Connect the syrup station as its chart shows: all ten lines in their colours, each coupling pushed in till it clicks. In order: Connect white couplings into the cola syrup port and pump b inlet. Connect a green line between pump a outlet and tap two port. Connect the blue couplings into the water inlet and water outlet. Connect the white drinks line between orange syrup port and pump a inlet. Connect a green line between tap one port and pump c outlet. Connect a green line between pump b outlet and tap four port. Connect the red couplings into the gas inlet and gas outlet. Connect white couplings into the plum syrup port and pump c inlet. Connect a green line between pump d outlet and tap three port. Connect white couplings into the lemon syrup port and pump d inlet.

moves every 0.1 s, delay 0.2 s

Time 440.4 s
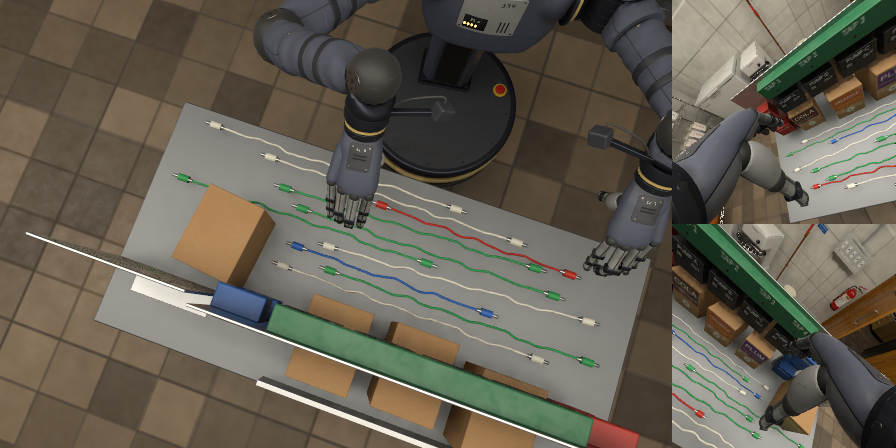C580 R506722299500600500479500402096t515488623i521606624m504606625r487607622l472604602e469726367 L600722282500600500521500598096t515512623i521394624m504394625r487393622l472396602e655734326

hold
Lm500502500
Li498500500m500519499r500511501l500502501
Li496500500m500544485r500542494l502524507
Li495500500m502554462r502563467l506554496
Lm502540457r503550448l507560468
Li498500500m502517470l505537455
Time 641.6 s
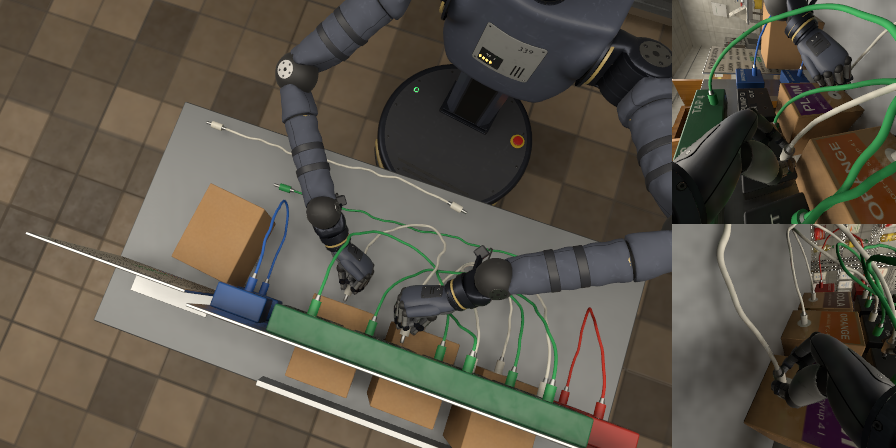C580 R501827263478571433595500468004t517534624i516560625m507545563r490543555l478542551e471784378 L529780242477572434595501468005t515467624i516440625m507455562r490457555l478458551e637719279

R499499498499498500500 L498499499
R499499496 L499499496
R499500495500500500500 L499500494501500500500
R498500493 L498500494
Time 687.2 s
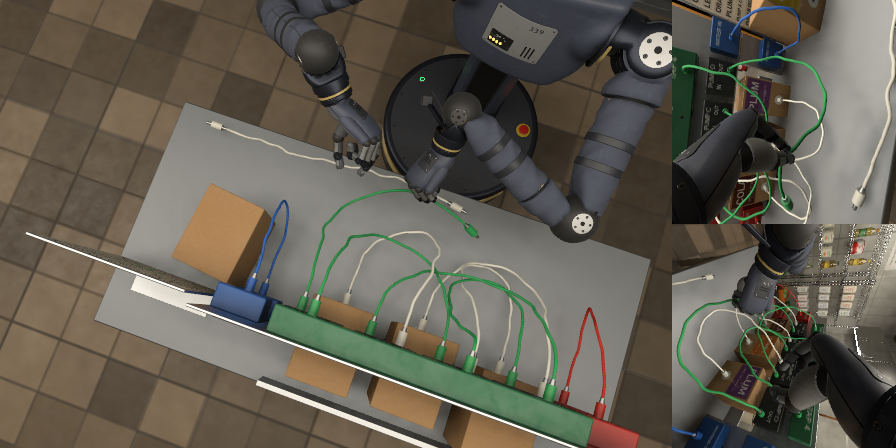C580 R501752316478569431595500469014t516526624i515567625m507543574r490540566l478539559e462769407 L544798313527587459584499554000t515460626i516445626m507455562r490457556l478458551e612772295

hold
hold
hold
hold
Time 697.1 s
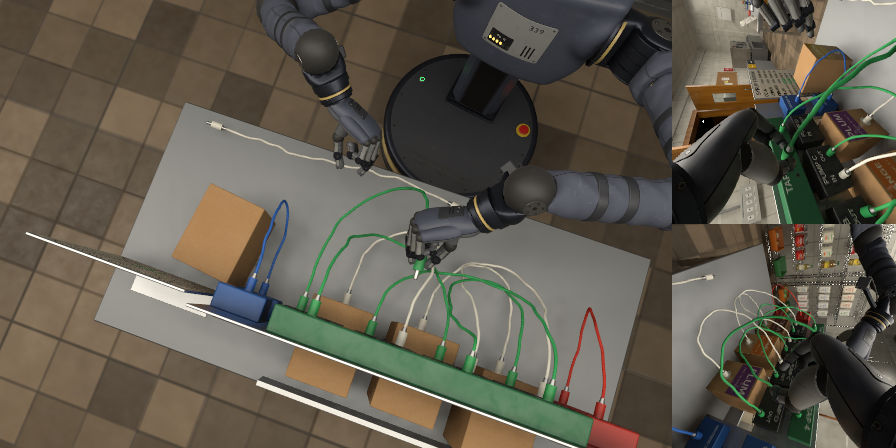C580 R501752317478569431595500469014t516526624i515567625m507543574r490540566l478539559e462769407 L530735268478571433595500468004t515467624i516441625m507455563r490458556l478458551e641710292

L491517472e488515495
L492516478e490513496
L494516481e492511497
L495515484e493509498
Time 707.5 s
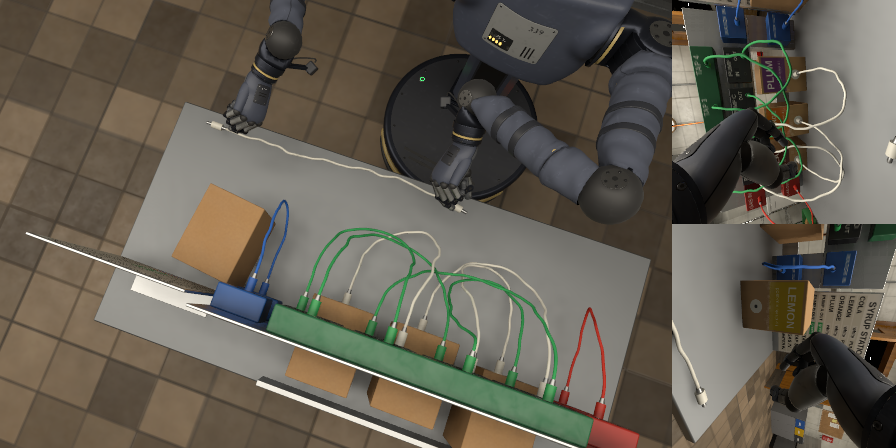C580 R435793355426567496506500400014t516526624i515567625m507543574r490540566l478539559e474778458 L559789308542568440582500557014t515474624i515433625m506457574r490460566l479461560e605719296

R469531516500519501500 L510540511499485500500e479539502
R475534512500515500500 L509543509500487500500e487554499
R484537508500510500500 L507544506500491500500e491550501
R493534504500505501500e508513497 L505538504500495500500e494537502
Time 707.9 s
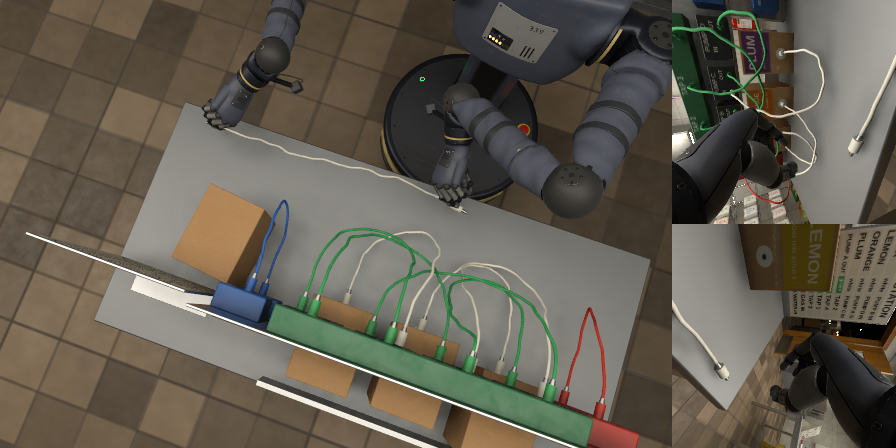C580 R420808364429567519474500404014t516526624i515567625m507543574r490540566l478539559e478787455 L564806314555567450567500574014t515474624i515433625m506457574r490460566l479461560e594729299

R497527502500502501500e511513497 L502528502e498526502
R500515500 L500516501e500516501
R501506500 L500506500500501500500
R501500500
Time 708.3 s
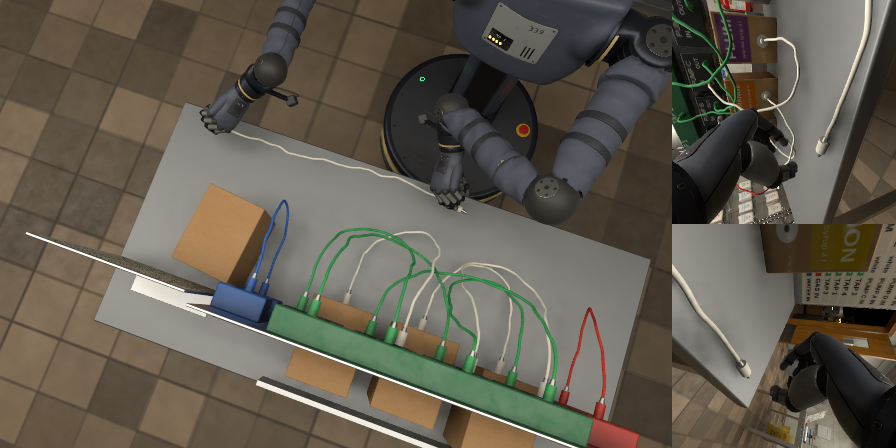C580 R417821366430567525467500406014t516526624i515567625m507543574r490540566l478539559e482794453 L566821315558567454562500579014t515474624i515433625m506457574r490460566l479461560e591746300

hold
R500501500 L500500500500499500500
R500508500 L501508499500496500500
R500517500 L501517498500492500500
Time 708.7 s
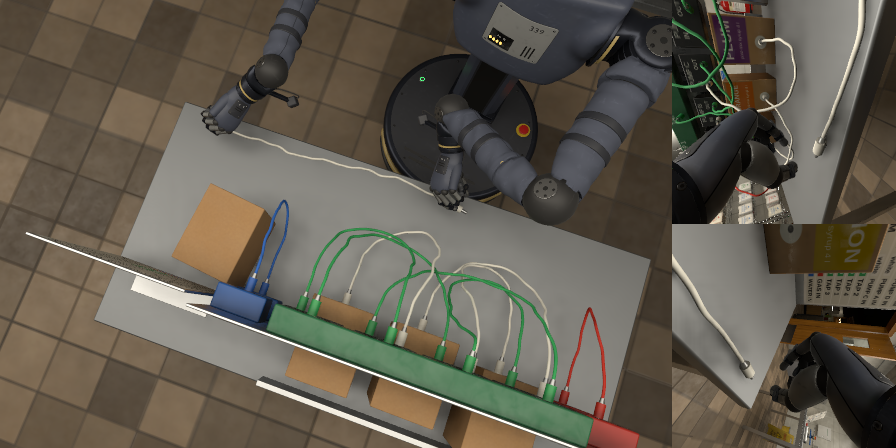C580 R417821366430567524467500406014t516526624i515567625m507543574r490540566l478539559e483795452 L566821315558567453562500578014t515474624i515433625m506457574r490460566l479461560e592747300

R501524500500501499500 L501523498500491500500
R500526500 L501525498501492500500
R500524500 L501524499501495500500
R500520500 L500520500500498500500e502520503
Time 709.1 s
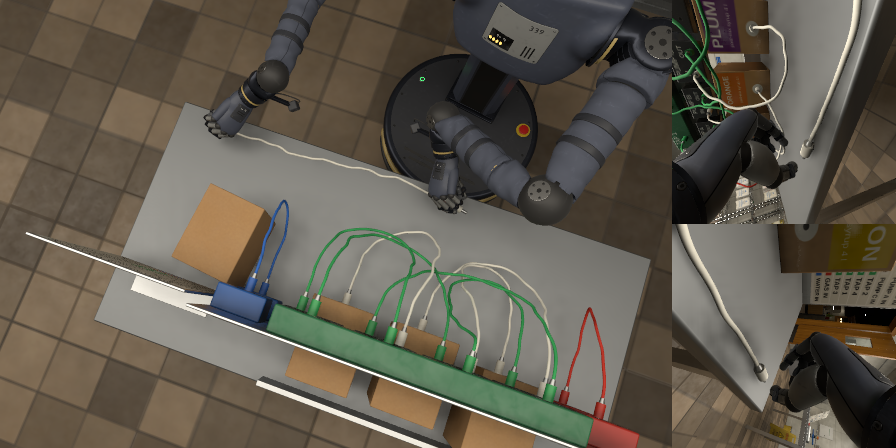C580 R417829366430567525466500406014t516526624i515567625m507543574r490540566l478539559e486797452 L566829315563567460553500585014t515474624i515433625m506457574r490460566l479461560e591753301

R501512500 L500512500e503516502
Le502506500
L500500500
hold
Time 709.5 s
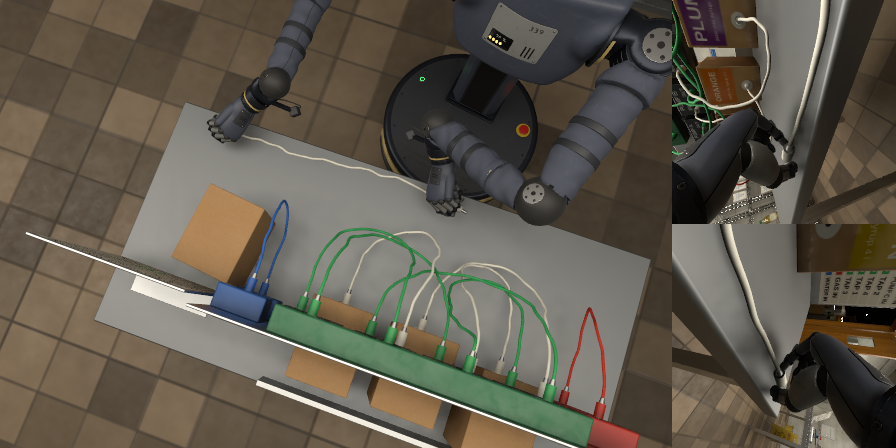C580 R417836366430567525466500406014t515526624i515567625m507543574r490540566l478539559e488801451 L566836315564567463551500586014t515474624i515433625m506457574r490460566l479461560e592761302

hold
Rt500505500i500495500 Lt500496500i500505500
hold
Lt500496500i500505500
Rt500505499i500494499 Li500503499
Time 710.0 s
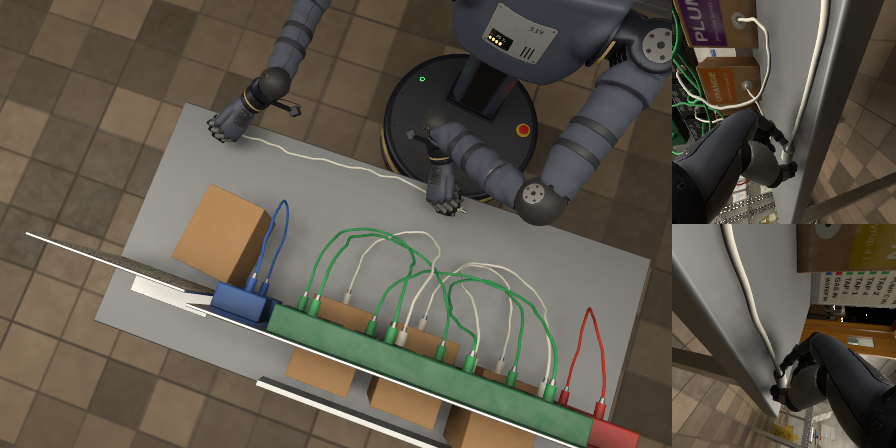C580 R417836366430567525466500406011t515528624i515565626m507543574r490540566l478539559e488801451 L566836315564567462551500586011t515472624i515435626m506457574r490460566l479461560e592761302

Rt500501500i500499500 Lt501490498i502511497m500499498r500500498l500499498
Rt500503499i501495499 Lt500499500i500502500m500499500r500500501l500499500
Rt501509497i502491497m500500497r500500497l500500498 Lt500494498i501507498m500500499r500500499l500500499
Rt501510497i502489496l501500497 Lt501488496i502513496m500500497r500500497l501500497
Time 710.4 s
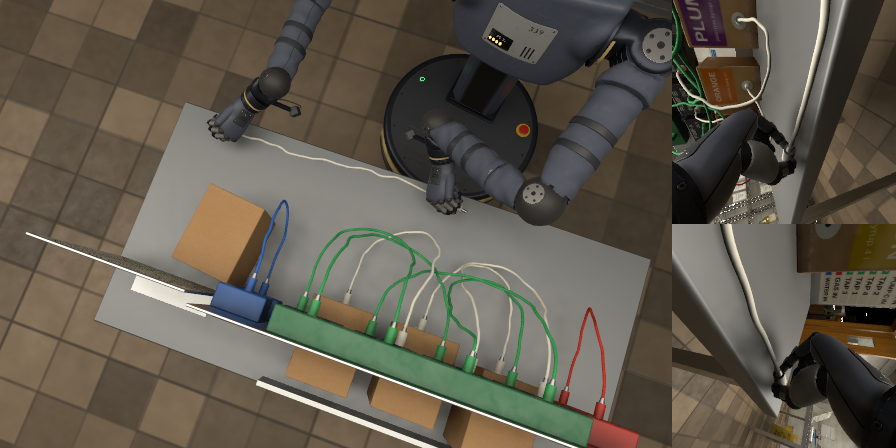C580 R417836366430567525466500406007t515531624i515562626m507544574r490540566l478539559e488801451 L566836315564567462551500586006t515469624i516440625m506456573r490460565l478461559e592761302

R500500500t500508498i501492497m500500497r500500497 L500501500t501489497i502511497r500500497l501500497
R500501500t501509498i501492498m500500497r500500497l501501497 L500502500t501490497m500500497r500500497
R500502500t501516495i502486495m500500497r500500497 Lt502484495i502515494m500500497r500500497l500500498
Rt503525490i504476490m500500497r500500497l500500498 L501502500t504475490i504525488m500500497l500500498
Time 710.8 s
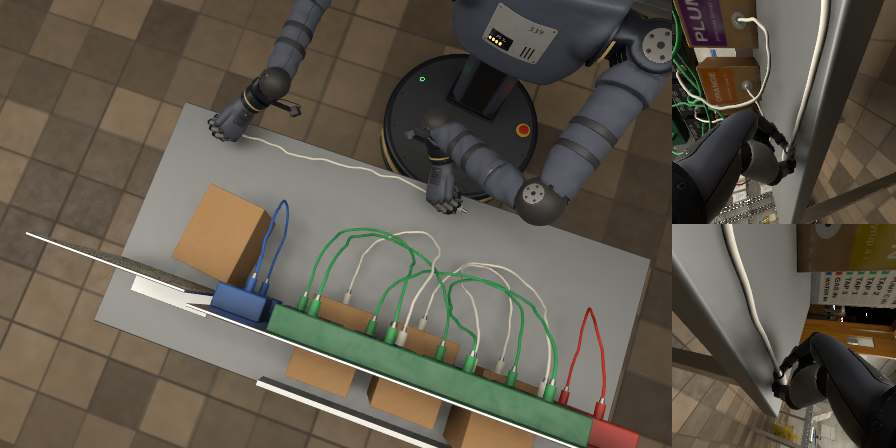C580 R417836366430567525466500406005t515532624i516560625m507544571r490540563l479539557e488801451 L566836315564567462551500586005t515468624i516440625m506456570r490460563l479461556e592761302

Rt503527489i505473488m500500497r500501497l500500498 Lt504473489i505527487m500500497r500500497l500499498
Rt503527489m500500497l500500498 Lt504472489m500500497r500499497l500499498
Rm500500497r500501498l500501498 Lt504473489m500500497l500499498
Rt504527489m500500497r500501498l500501498 Lm500500497l500499498
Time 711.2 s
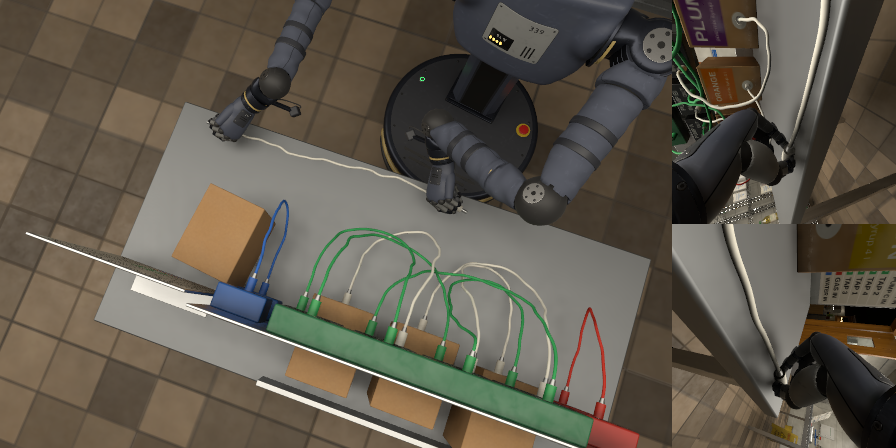C580 R417837366430567525466500406003t515533624i516560625m507544567r490540559l479540553e488801451 L566836315564567462551500586004t514467624i517441625m507456567r491460559l479460554e592761302

Rm500501498 Lt505473489m500499498r499499499
hold
Rr499501499l500501499
R500497499 L499497499501503500500r500499499
R501488496500498500500 L496488496501508500500e506492494
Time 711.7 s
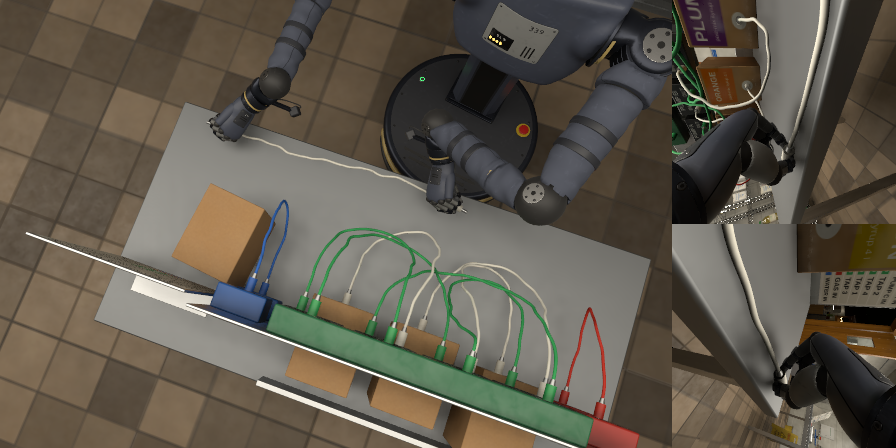C580 R417837366430567525466500406004t515533624i516560625m507545563r490541557l478541551e488801451 L566836315564567462551500586004t514467624i516441625m507455563r490459557l478459552e592761302

R501477494500495500500 L493477493500512500500e508484491
R502469493500494500500 L492469492500515500500
R504466493500492500500 L490466492501518500500
R506465494500488499500 L488465491501518500500
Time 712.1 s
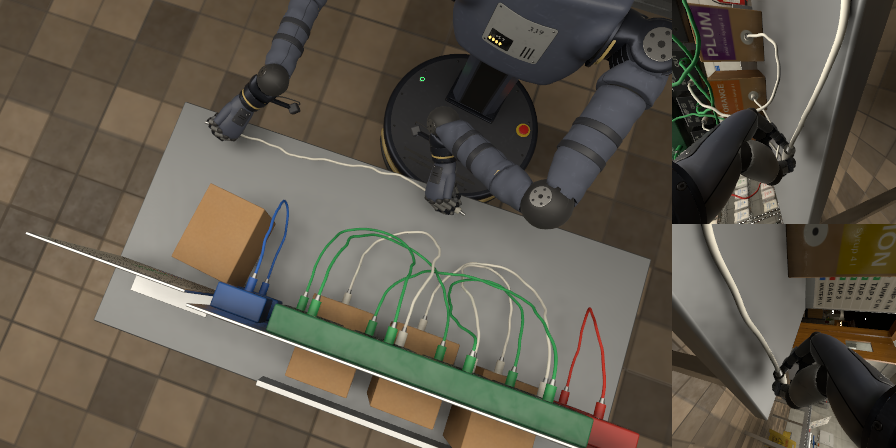C580 R417830364429567522471500404004t515533624i516560625m507545563r490542556l478542551e486798451 L564830312558567455562500579004t515467624i516441625m507455563r490458556l478459551e594758300

R508467496501485499500 L487467492501516501500
R511470498501483499500 L488472494500514501500e509469495
R513474499500482499500 L487475496500513500500e506472498
R513478500500482499500 L486476496500512500500e507473498
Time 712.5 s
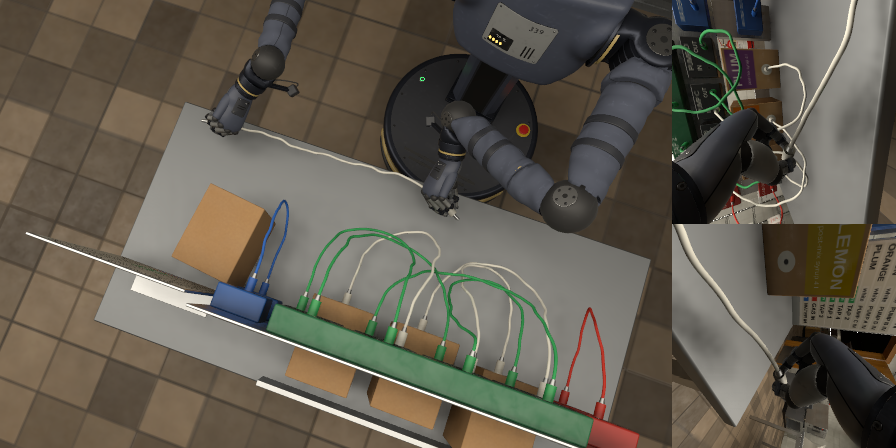C580 R419817362427568511486501401004t515533624i516560625m507545563r490542556l478542551e479787456 L559817309546568444578499563004t515467624i516441625m507455563r490458556l478459551e598743296

R512479501500482499500 L486476496501511500500
R513481501500482499500 L487477496501511500500
R513482500500482499500 L487477496501512501500
R513484499500482499500 L487477496500512501500
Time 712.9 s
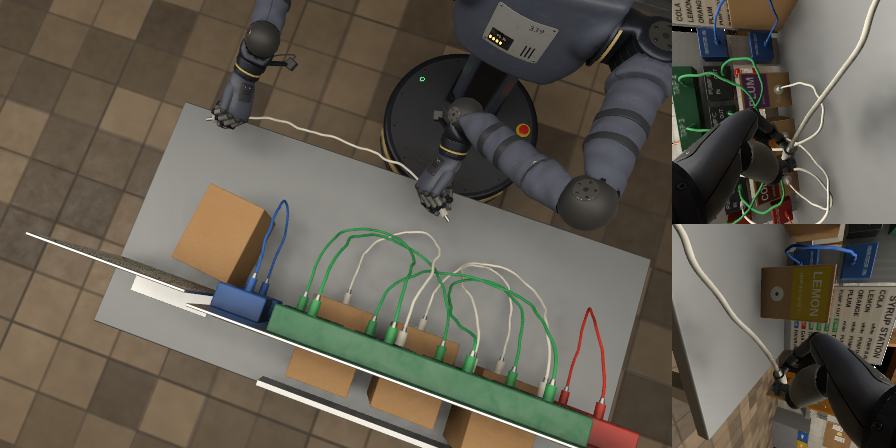C580 R426806361428568489516501401004t515533624i516559625m507545563r490542556l478542551e475771465 L552805307534569436589498546004t515467624i516441625m507455563r490458556l478459551e601731295

R513486498501482499500 L486477495500512500500
R513488496501482499500 L486477495501512500500
R514492494500482499500 L486476494501512501500t505472489r500499499
R515496492500482499500 L485475494501514501500e521480499
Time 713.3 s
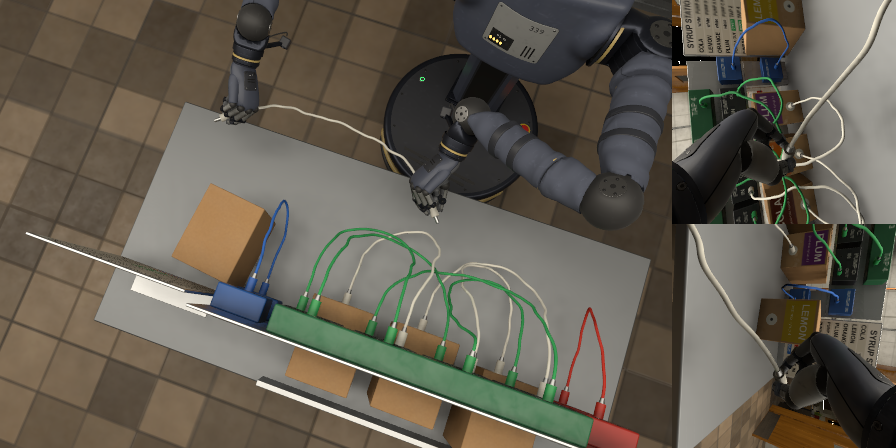C580 R432800360434569471542502409004t515533624i516559625m507545563r490542556l478542551e475762470 L545795305522569431596499529004t515467624i516441625m507455563r490458556l478459551e607723294

R516500490500482499500 L485474493501515500500
R516504488500481499500 L484473492501515500500
R517509485500481499500 L484472491501516501500
R518514482500482499500 L483472490501517501500
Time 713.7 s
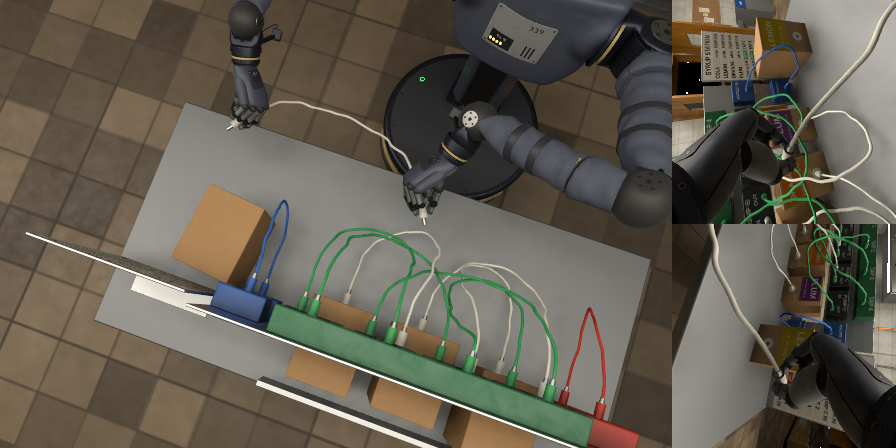C580 R439798355445570454565501424004t515533624i516559625m507545563r490542556l478542551e474759469 L538784302507570429600499508004t516467624i516441625m507455563r490457556l478459551e615715293

R517516482500483500500e482471478 L485474490501516501500e523487501
R514514486500486500500e483462476 L488479492501514501500
R511511489500490499500 L490483494501511500500
R509510490500491499500 L491484494500510500500
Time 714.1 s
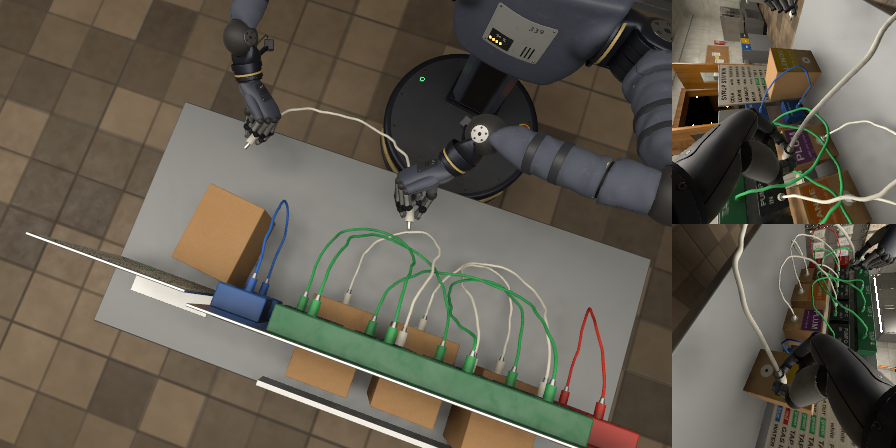C580 R446804347459571442582501443004t515533624i516560625m507545563r490542556l478542551e468752462 L530773298489571430599500485004t516467624i516441625m507455563r490457556l478459551e625709293

R508511490500491500500 L491485494500510501500
R509510489500491500500 L492486494501509501500
R506505493 L495491497501505500500
R503501498
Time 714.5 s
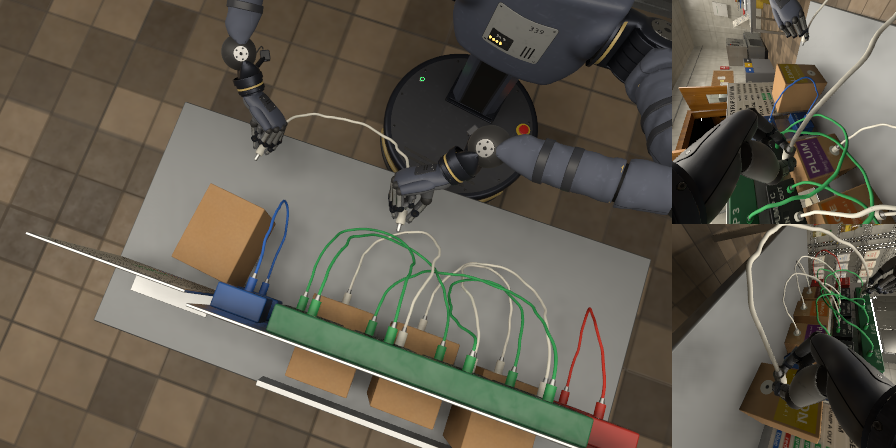C580 R450809343468571437589500454004t515533624i516560625m507545563r490542556l478542551e462736450 L526766296479571433595500470004t516467624i516441625m507455563r490457556l478459551e630706294

hold
hold
hold
R500500500500499500500 L500500499
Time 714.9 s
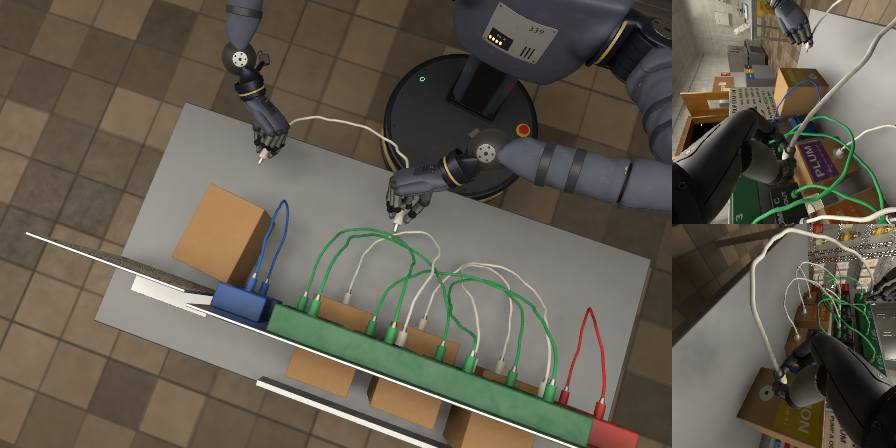C580 R452810342470571436590500457004t515533624i516560625m507545563r490542556l478542551e461735447 L525764296477571434594500467004t516467624i516441625m507455563r490457556l478459551e631705294

hold
R500500500
hold
hold
hold
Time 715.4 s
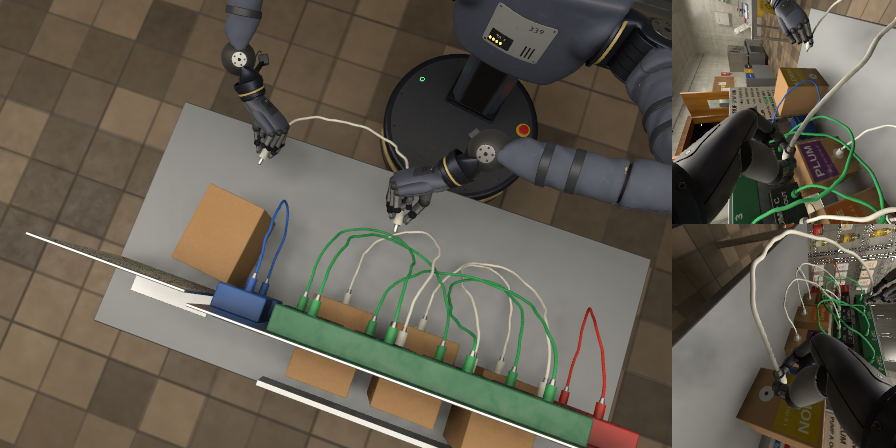C580 R452810342470571436591500458004t515533624i516560625m507545563r490542556l478542551e461735446 L525765295477571434594500467004t516467624i516441625m507455563r490457556l478459551e631705294

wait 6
R499499501
R497498503500501500500
R495496506
R493495508499501501500
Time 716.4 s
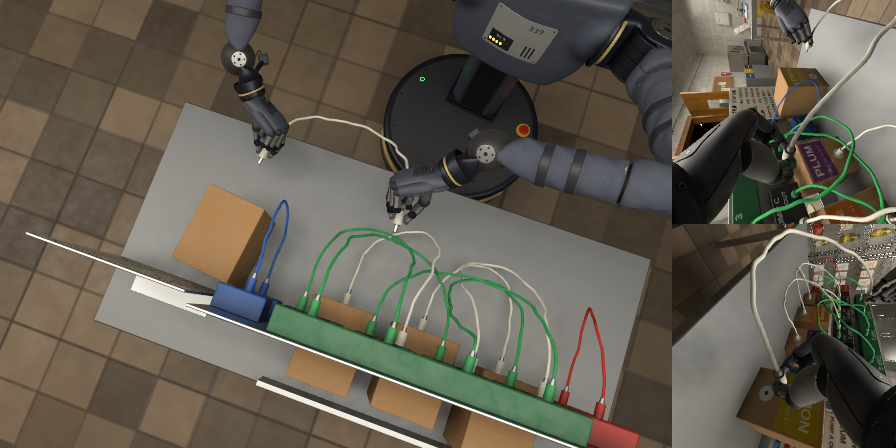C580 R451810342470571436591500458004t516533624i516560625m507545563r490542556l478542551e461735447 L525765295477571434594500467004t516467624i516441625m507455563r490457556l478459551e631705294

R490495510
R489496512500502501500
R490497512500502501500
R492498511499502500500
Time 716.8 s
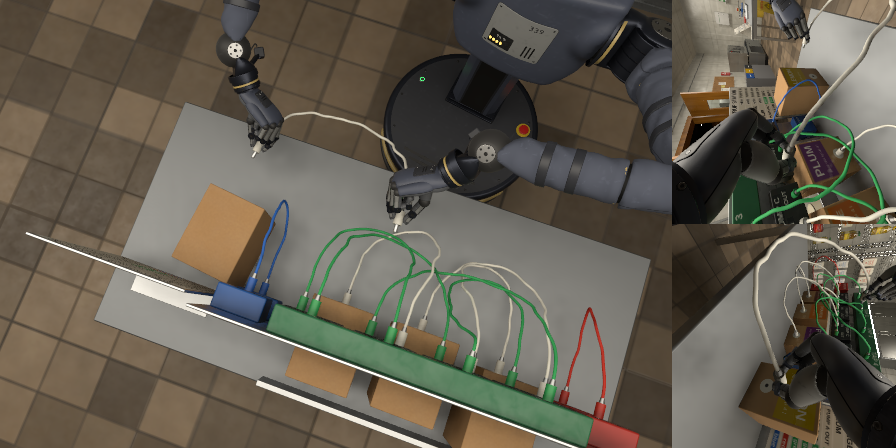C580 R448808346468570436590501456004t516533624i516560625m507545563r490542556l478542551e462738451 L525765295477571434594500467004t516467624i516441625m507455563r490457556l478459551e631705294

R494500510e508522514
R496502506500501500500e507526511 Le500501500
R499504502500501499500e506529506
R502505497500500499500e505530501
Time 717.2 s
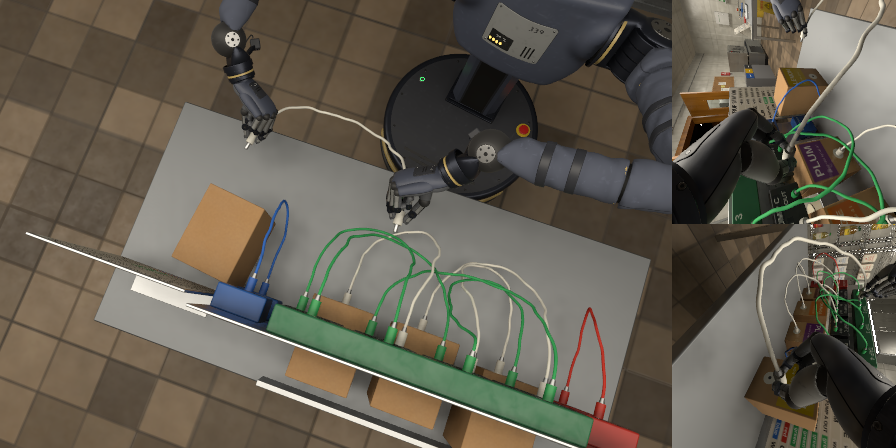C580 R444807350466569436589501454004t516533624i516560625m507545563r490542556l478542551e465746458 L525765295477571434594500467004t516467624i516441625m507455563r490457556l478459551e631706294

R505507493501499499500e504529497
R506506489e503528493
R507505486500499499500e502526490
R509504484501498499500e501524487
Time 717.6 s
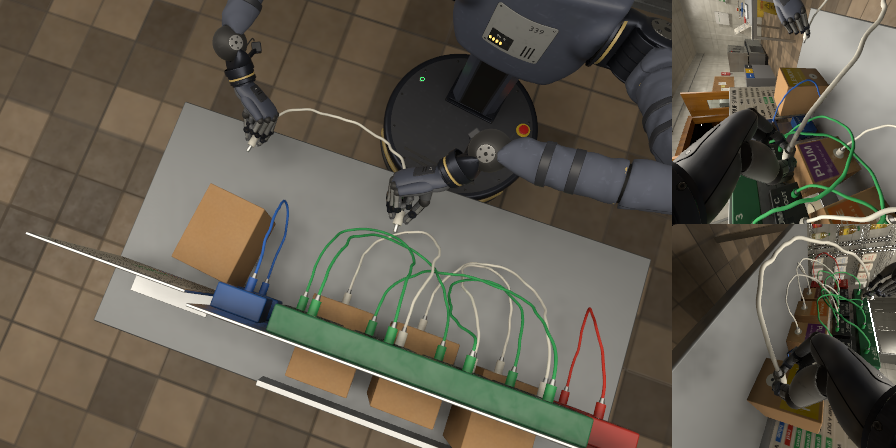C580 R445810348468570437589500454004t516533624i516560625m507545563r490542556l478542551e468759459 L525764295477571434594500467004t516467624i516441625m507455563r490457556l478459551e631706294

R509502484501498500500e500520486
R508501485500498501500e500516487
R507501487e501513490
R505500490500499500500
